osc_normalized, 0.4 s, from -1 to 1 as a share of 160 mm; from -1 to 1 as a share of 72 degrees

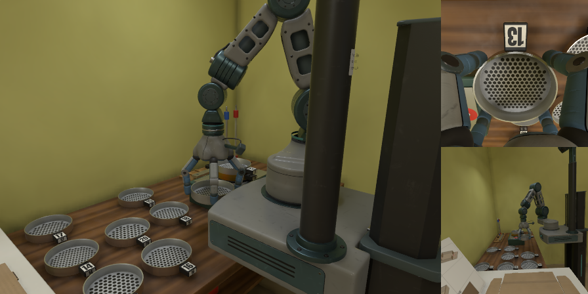R 326 -15 136, 0 0 -100, 71 70 0, 117, tips 0 -66 157, 67 0 157, 0 70 158, -68 0 158. Base. Camera -235 576 478, 65 -72 -26, -74 -67 0

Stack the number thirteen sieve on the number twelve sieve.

[0.234, -0.481, 0.314, 0.000, 0.000, 0.000, -0.27, 0.000, 0.000, 0.000, 0.000, 0.000, 0.000, 0.000, 0.000, 0.000, 0.000, 0.000, 0.000, 0.000, 0.000, 0.000]
